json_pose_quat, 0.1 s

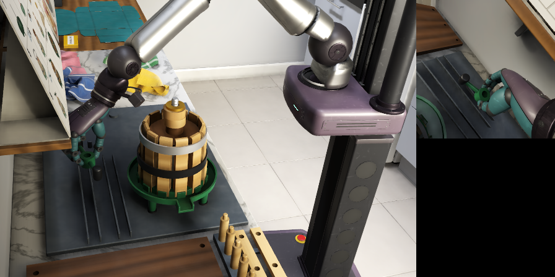R 696 214 108, 0 0 -100, 87 49 0, 24, tips 15 25 124, 23 66 125, 6 63 125, -9 40 63, -20 38 54. Base. Camera 597 1187 791, -16 -83 -54, -99 14 7
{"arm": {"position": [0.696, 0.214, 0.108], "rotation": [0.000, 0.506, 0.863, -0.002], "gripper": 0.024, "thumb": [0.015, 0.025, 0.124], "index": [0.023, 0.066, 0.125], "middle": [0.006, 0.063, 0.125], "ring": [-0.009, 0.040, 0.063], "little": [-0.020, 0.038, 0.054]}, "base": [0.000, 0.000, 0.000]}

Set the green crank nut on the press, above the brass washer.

{"arm": {"position": [0.648, 0.262, 0.151], "rotation": [0.000, 0.334, 0.943, -0.003], "gripper": 0.009, "thumb": [0.017, 0.049, 0.117], "index": [0.022, 0.054, 0.122], "middle": [0.005, 0.052, 0.120], "ring": [-0.010, 0.040, 0.064]}}
